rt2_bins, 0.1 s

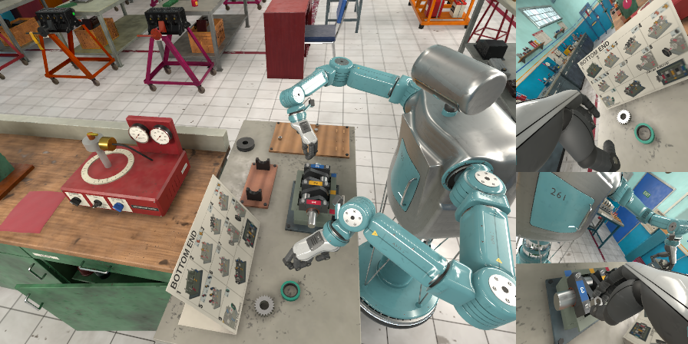R 475 -83 183, 0 -1 -100, -44 90 -1, 10, tips 15 33 124, 25 59 126, 6 57 125. L 508 384 203, 0 0 -100, -95 -31 0, 31, tips 16 -15 108, 16 -79 109, 6 -44 74. Base. Camera 561 781 938, 9 -71 -70, -100 -6 -7

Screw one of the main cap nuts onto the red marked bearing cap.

0 131 149 130 127 129 126 255 128 128 128 128 128 128 128 128 128 128 128 128 128 128 128 173 128 128 128 128 128 128 128 128 128 128 128 128
